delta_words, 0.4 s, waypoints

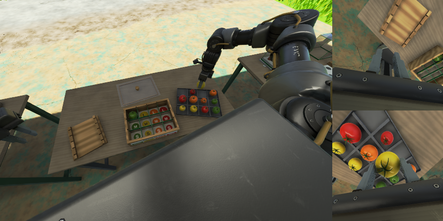R 243 565 550, 0 100 1, 48 -1 88, 55. L -518 405 126, 0 100 0, 63 0 78, 26. Base. Head -28 59. Camera 712, 0 86 51, 100 0 0

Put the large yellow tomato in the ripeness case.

R left 141 up 3 near 60 tipaway 0 close 4 L left 1 down 1 B500500500
